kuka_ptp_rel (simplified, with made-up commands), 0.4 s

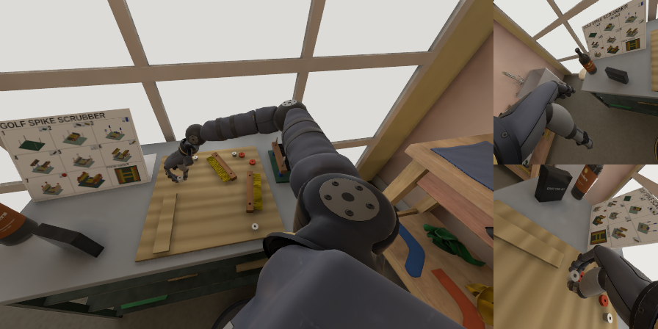R joints 84 56 -101 90 95 -38 -13, 591 -256 84, 0 0 -100, 73 68 0, 15, tips 14 31 125, 24 61 126, 7 60 125, -9 40 58, -21 39 53. L joints 4 118 36 118 110 -79 43, 400 303 462, 0 0 -100, -100 0 0, 96, tips 15 12 123, 21 -106 124, 4 -106 125, -13 -107 122, -28 -104 102. Torso joints 777. Base. Head -52 44. Camera 100 -66 604, 44 -56 -70, -79 -61 0

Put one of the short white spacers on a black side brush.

R: PTP_REL {A1 -0.24, A2 16.15, A3 2.35, A4 10.67, A5 3.57, A6 -2.97, A7 -7.75}
R: GRIP(0.4)
R: SET_thumb({thumb_x 1.0, thumb_y -0.1, thumb_z 0.0})
R: SET_ring({ring_x -0.9, ring_y 0.9, ring_z -0.7})
R: SET_little({little_x -0.3, little_y 1.0, little_z -0.9})
L: PTP_REL {A1 -0.01, A2 0.12, A3 0.07, A4 0.05, A5 0.06, A6 0.03, A7 0.10}
